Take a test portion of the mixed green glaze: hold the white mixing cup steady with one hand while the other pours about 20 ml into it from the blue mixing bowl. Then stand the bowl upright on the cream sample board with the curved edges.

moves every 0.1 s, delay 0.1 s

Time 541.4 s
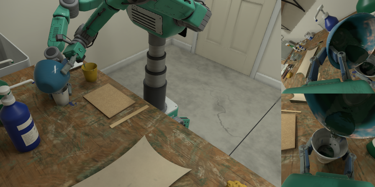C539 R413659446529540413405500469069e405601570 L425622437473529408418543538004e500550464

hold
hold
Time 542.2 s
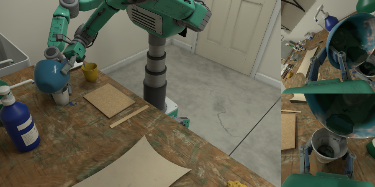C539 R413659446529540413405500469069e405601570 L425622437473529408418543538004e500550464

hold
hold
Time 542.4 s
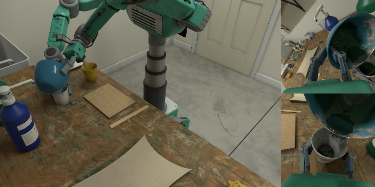C539 R413659446529540413405500469069e405601570 L425622437473529408418543538004e500550464

hold
hold
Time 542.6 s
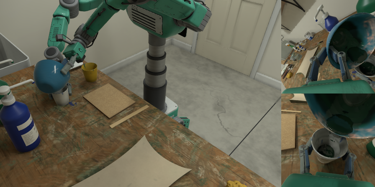C539 R413659446529540413405500469069e405601570 L425622437473529408418543538004e500550464

hold
hold
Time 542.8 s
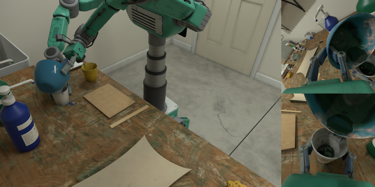C539 R413659446529540413405500469069e405601570 L425622437473529408418543538004e500550464

hold
hold
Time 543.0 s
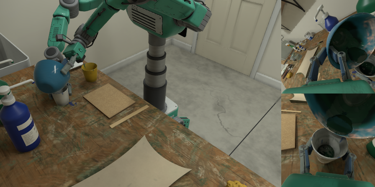C539 R413659446529540413405500469069e405601570 L425622437473529408418543538004e500550464

hold
L500501494508500500500
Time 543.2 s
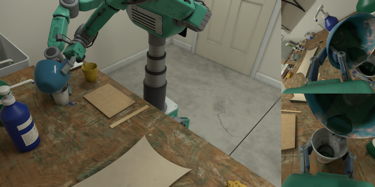C539 R413659446529540413405500469069e405601570 L425622437473529408418543538004e500550464

L500504487516500500500
L501504484520500500500
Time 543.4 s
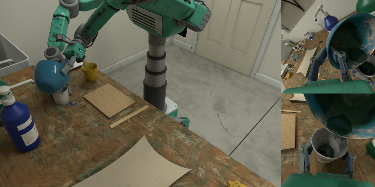C539 R413659446529540413405500469069e405601570 L425623435473536411418541541004e503549460

L502503485520500500500
L501501485520500500500
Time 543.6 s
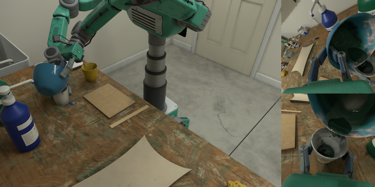C539 R413659446529540413405500469069e405601570 L425625432473549417419535547004e508549455

L501501484520500500500e521510472
L501501484520501500500
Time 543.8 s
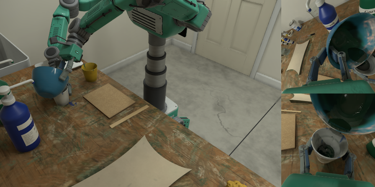C539 R413659446529540413405500469069e405601570 L425625429474557423418530550004e510549452

L504501481520501500500
L514501475520500501500
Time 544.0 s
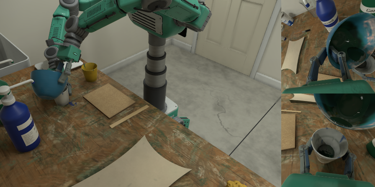C539 R413659446529540413405500469069e405601571 L425626424474571434419521555004e517552444

L525501468520500500500
L534501463519500500500
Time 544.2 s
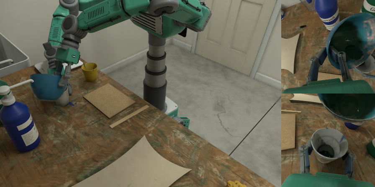C539 R413659446529540413405500469069e405601571 L428626419474580445419512557004e525554437

L539501460518499501500
L541501461517497501500
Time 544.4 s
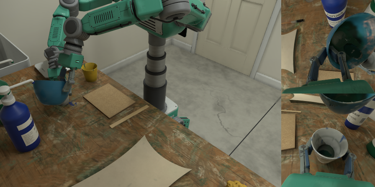C539 R413659446529540413405500469069e405601571 L436627410474586457419505558004e535557431

L543501462515495501500
L544500465513493501500
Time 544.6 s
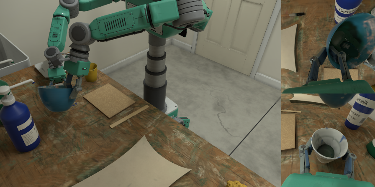C539 R413659446529540413405500469069e405601571 L444628402474591467418497556004e544560426

L544499466511492502500
L545498467510491502500
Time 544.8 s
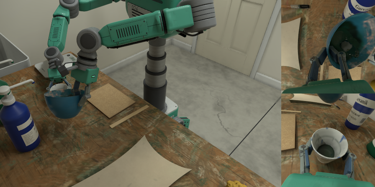C539 R413659446529540413405500469069e405601571 L454628394475593474415491551004e552563423

L546498468509490502500
L546498468509489502500
